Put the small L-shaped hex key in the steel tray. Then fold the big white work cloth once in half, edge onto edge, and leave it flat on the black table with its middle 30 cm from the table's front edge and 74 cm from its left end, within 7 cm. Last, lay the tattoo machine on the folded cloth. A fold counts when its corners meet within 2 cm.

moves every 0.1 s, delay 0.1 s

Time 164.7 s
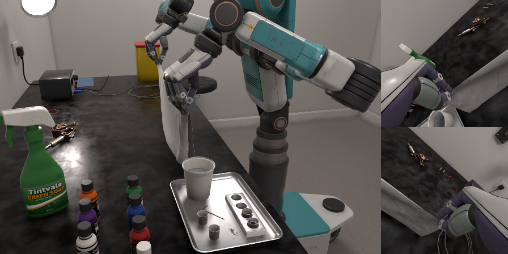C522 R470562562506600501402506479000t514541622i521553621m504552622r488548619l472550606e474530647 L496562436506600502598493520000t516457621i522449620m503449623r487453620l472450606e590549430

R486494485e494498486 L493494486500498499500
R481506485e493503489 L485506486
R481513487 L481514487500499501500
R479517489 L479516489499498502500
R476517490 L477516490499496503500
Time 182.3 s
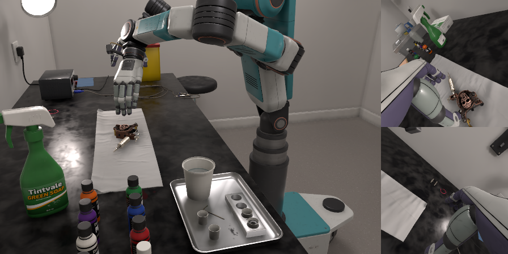C522 R443564556495600499403495477093t515490622i521604619m503605623r487605619l471601599e472535644 L452579487499600500513500599081t515501622i521404621m504404623r487403620l472405602e514518458

L530470487e530478488
L523477490e523488489
L514486494
L506492498
hold
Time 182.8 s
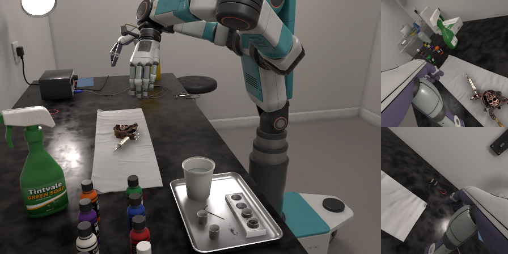C522 R443564556495600499403495477093t515490622i521604619m503605623r487605619l471601599e472535644 L465566482499600500513500599093t515510622i521396619m504395623r487394620l471398598e528508452

hold
hold
L501500500
hold
hold
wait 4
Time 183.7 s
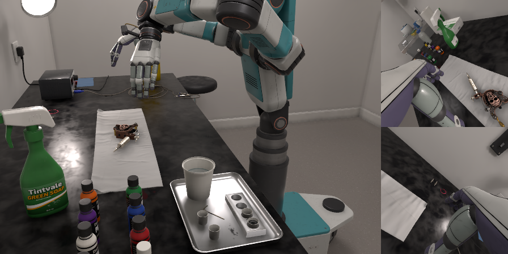C522 R443565556495600499403495477093t515490622i521604619m503605623r487605619l471601599e472535644 L465566482499600500512500599093t515510622i521396619m504395623r487394620l471398598e528508452

hold
hold
hold
R500500500 L500499500
R500500499 L500499499
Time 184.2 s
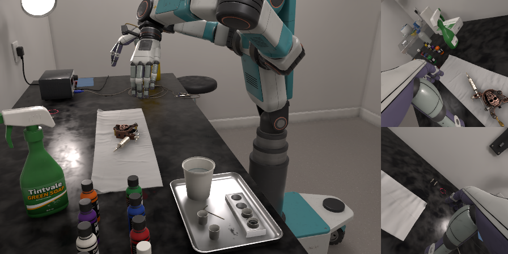C522 R444564557495600499403495478093t515490622i521604619m503605623r487605619l471601599e472535644 L465566482499600500513500599093t515510622i521396619m504395623r487394620l471398598e528508452

hold
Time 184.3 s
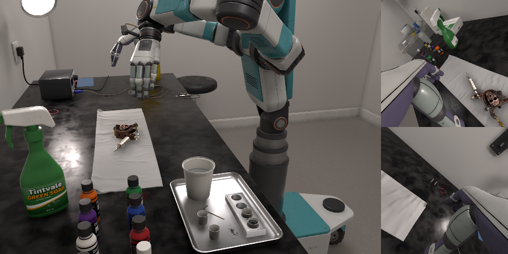C522 R443565556495600499403495477093t515490622i521604619m503605623r487605619l471601599e472535644 L465566482500600500513500599093t515510622i521396619m504395623r487394620l471398598e528508452

hold
hold
hold
hold
hold
hold
hold
hold
hold
hold
hold
hold
hold
hold
R501499501
hold
R500500501 L500500501
L499500501
hold
hold
R500499500
hold
hold
hold
hold
hold
hold
hold
hold
hold
hold
hold
hold
hold
hold
hold
hold
hold
L501499500
R501500500
R501500499 L501500499
L501499499
hold
hold
R500499501
R500499501
hold
hold
hold
hold
hold
hold
hold
hold
hold
hold
hold
hold
hold
hold
R500500500 L500500501
R500500501 L499500501
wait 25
L502499499
hold
hold
hold
hold
hold
hold
hold
hold
hold
hold
hold
hold
hold
hold
hold
hold
R501499501 L501499501
hold
hold
R500499501
hold
hold
hold
L502499499
hold
hold
hold
hold
hold
hold
hold
hold
hold
hold
hold
hold
hold
hold
hold
hold
L501499501
R500500500 L500500500
R500500500
hold
R501499499
done
